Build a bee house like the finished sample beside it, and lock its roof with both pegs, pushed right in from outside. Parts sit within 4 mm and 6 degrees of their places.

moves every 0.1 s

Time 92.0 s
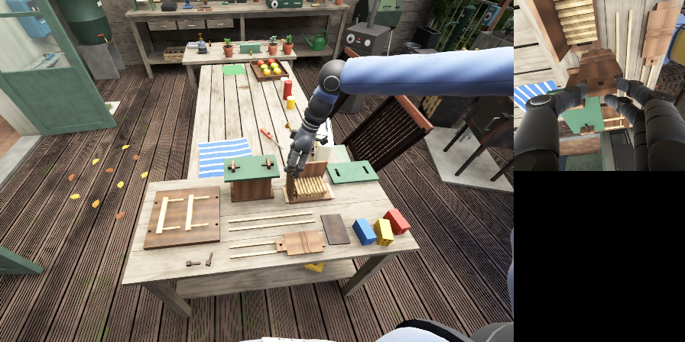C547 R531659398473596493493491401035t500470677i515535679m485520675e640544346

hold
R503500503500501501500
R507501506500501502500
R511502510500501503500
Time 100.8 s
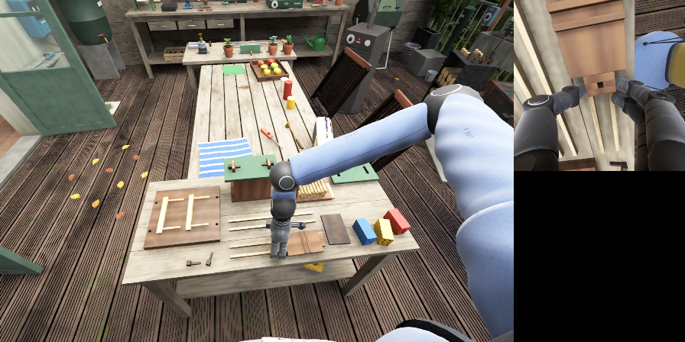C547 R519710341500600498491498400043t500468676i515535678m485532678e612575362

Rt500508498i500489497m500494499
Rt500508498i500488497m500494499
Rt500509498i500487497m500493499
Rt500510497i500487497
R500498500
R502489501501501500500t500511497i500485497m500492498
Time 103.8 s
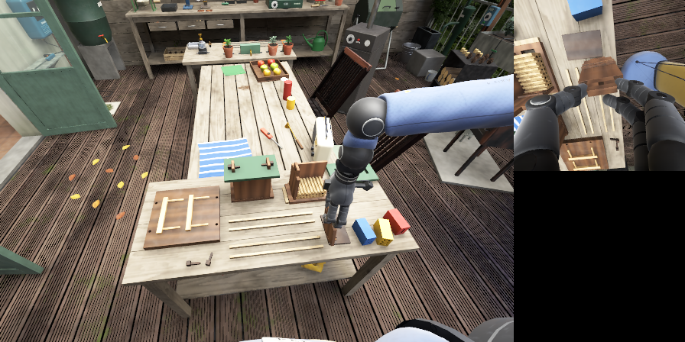C547 R559661347500600500490500400033t500470677i515535679m485517674e658541330

R503493506500512499500t500512497i500482496m500502501
R506489512501522499500m500503501
R510485517501532498500t500511497i500483496e505494493
R513483521502540498500e504491493
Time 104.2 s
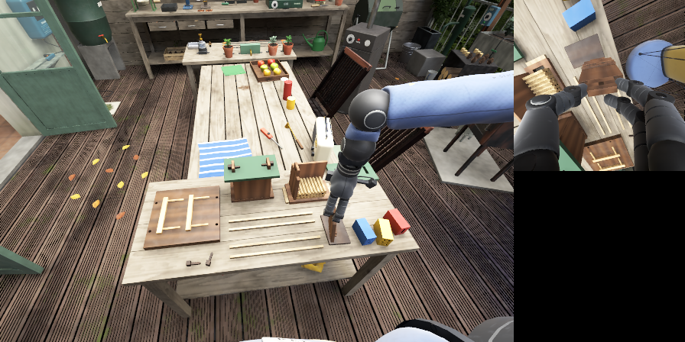C547 R562657352501600500462501408035t500470677i515535679m485519675e659539329

R514482525502545497500t500510497e504492495
R515483526503547497500i500481495e503494496
R515487527503548497500e501496498
R515490527504549497500e501498499
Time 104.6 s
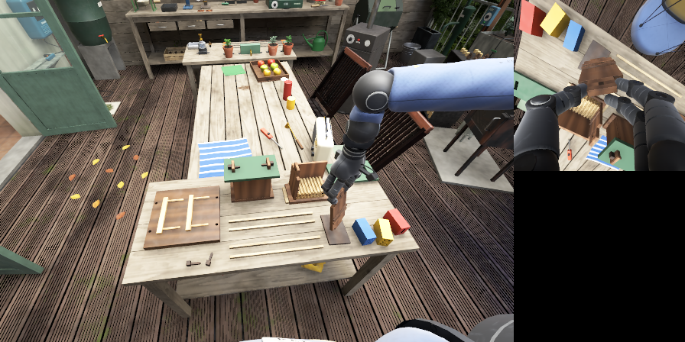C547 R568652363506600501413505451035t500470677i515535679m485520675e659535327

R515492527504549498500e499500500
R515495526505548498500t500512497i500480495e500500500
R515497527506548498500e498501502
R514499527506548497500e498502504
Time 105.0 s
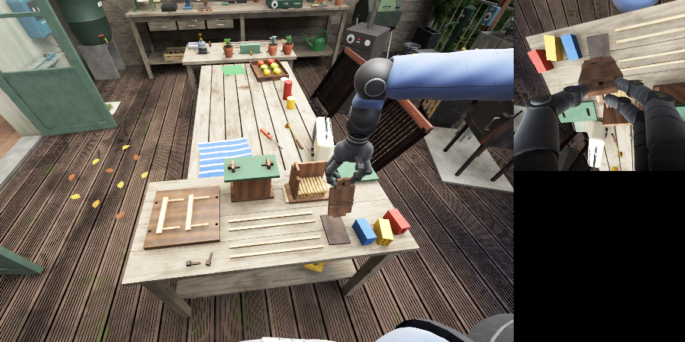C547 R575650375510600502402509520035t500470677i515535679m485520675e659535328

R514499527507548498500e497504504
R515500527507548498500t500511497i500482495e497505504
R516501527508548498500e496505505
R515503526508548498500e493496507
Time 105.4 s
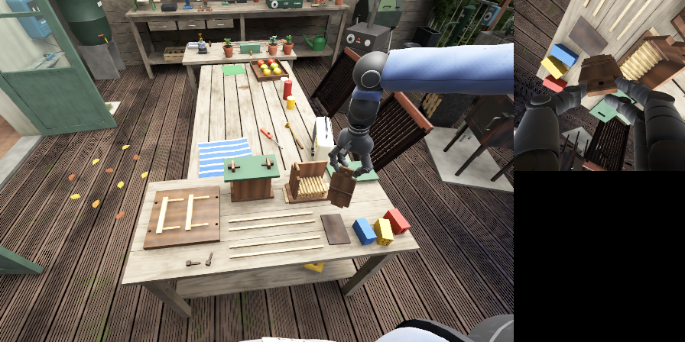C547 R582650387514599503439507579035t500470677i515535679m485520675e657536330

R515504526509548498500e489479508
R513504526509543499500e487481509
R510507524508536499500e490496509
R506512519506525499500e493508509
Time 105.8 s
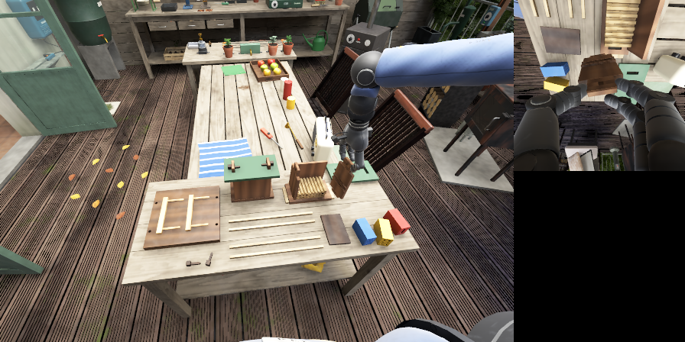C547 R588654398518598503496497600035t500470677i515535679m485520675e652530334

R502514515503512500500e494510508
R500511509502504500500
hold
hold
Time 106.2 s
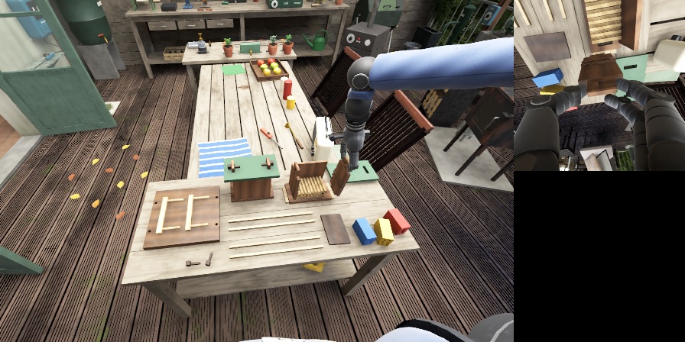C547 R589659403519598504508494599035t500470677i515535679m485520675e649532336

hold
R498498499
hold
hold
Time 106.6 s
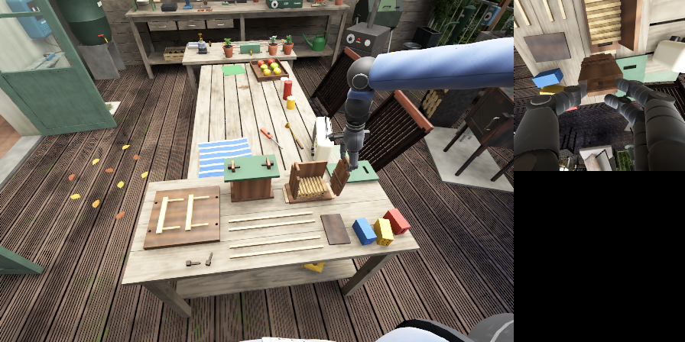C547 R589658403519598505508494599035t500470677i515535679m485520675e649532337

hold
hold
R495499500500500499500
R490500503500500498500i500481495
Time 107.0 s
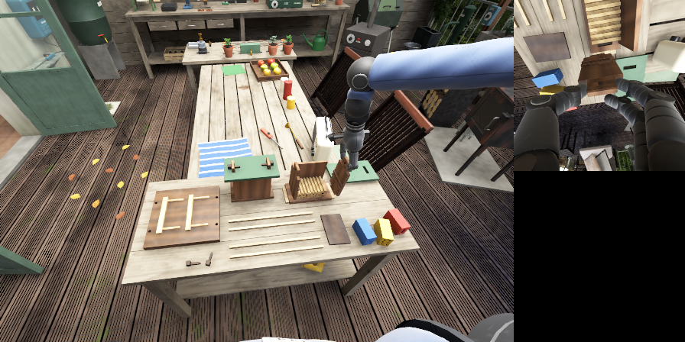C547 R588659403519598504508494600035t500470677i515535679m485520675e649532337

R482501507500500497500
R478502509501501496500
R478504510501501496500
R482506509501500496500
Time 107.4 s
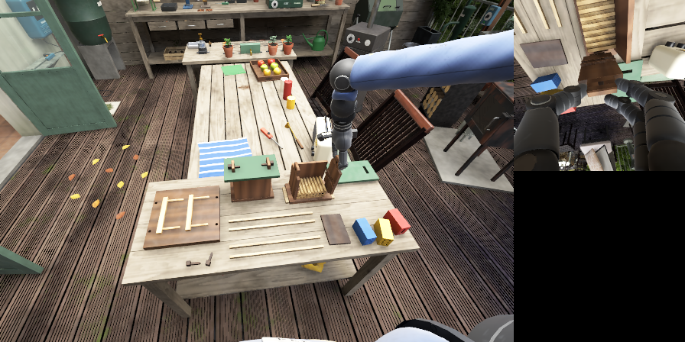C547 R581660407524597505508493599035t500470677i515535679m485520675e639533345

R488505506
R493503504
R496500501
hold
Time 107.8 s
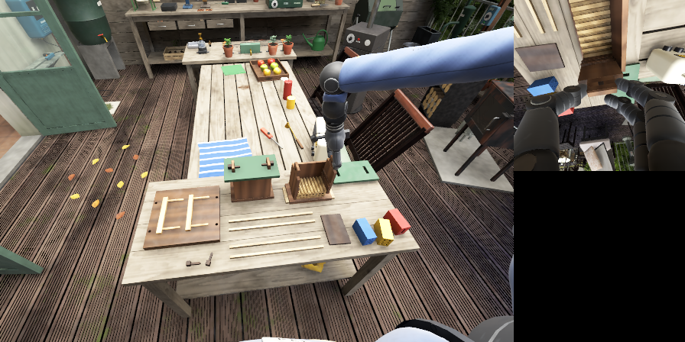C547 R578663409526596505508493599035t500470677i515535679m485520675e635534349

hold
R499498499
hold
hold
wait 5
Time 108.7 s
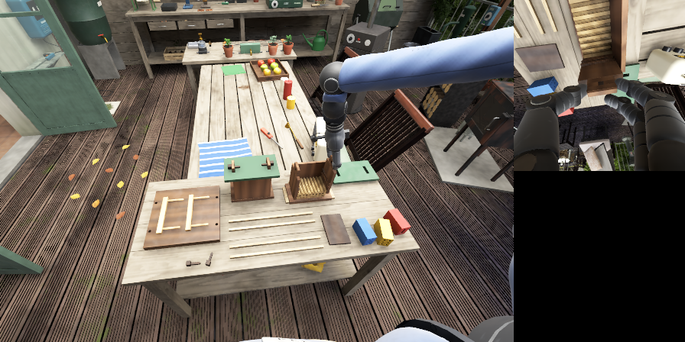C547 R577663409526596505508492599035t500470677i515535679m485520675e635534349

R500499499
hold
R501500499
R501501500e499501501
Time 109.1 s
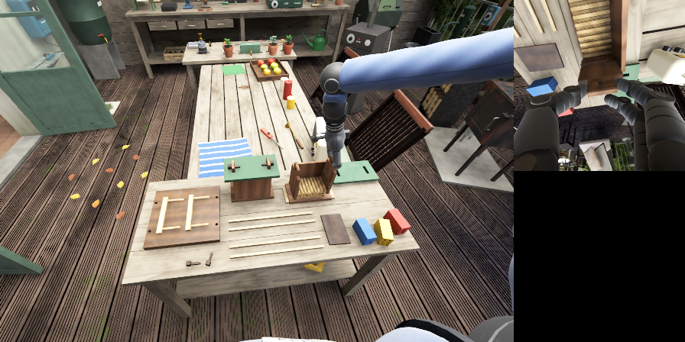C547 R578663409526596505508492599035t500470677i515535679m485520675e635534349

R500503500e498502502
R499504500e497505503
R498506499500501499500e496507504
R497508499e494507505
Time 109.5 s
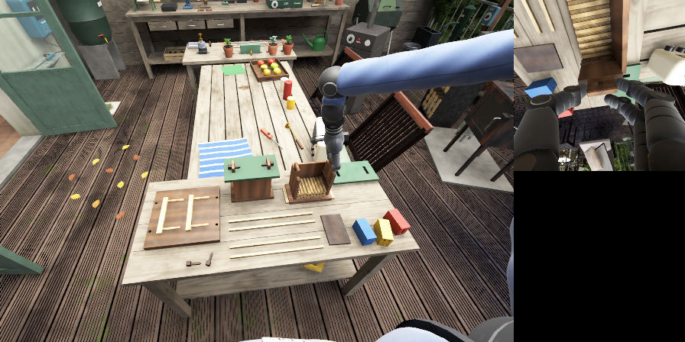C547 R578666410527596505509493599035t500470677i515535679m485520675e634535350

R496508498
R496506498500500499500
R497503498
hold
